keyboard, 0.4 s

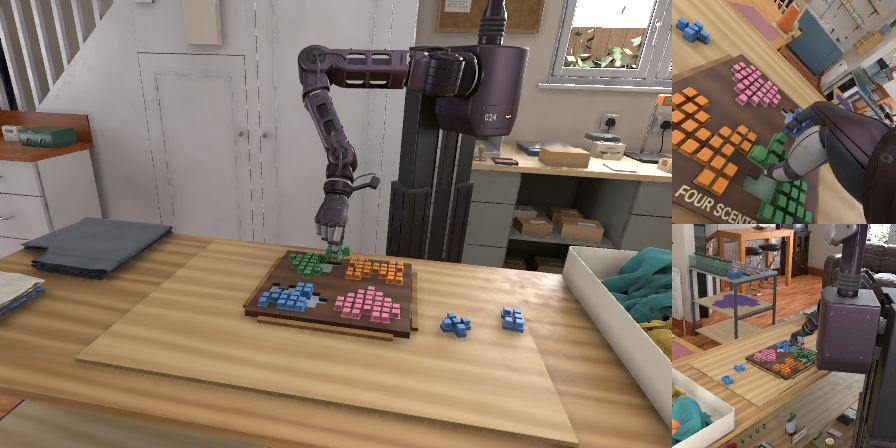R 14 362 784, 1 100 -1, -21 -1 -98, 30, tips 13 9 105, 13 65 105, 6 37 53, -8 35 48, -18 34 44. Base. Camera 444, 1 36 93, 100 -3 0

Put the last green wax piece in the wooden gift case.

> a14 f16 w20 q1 x15
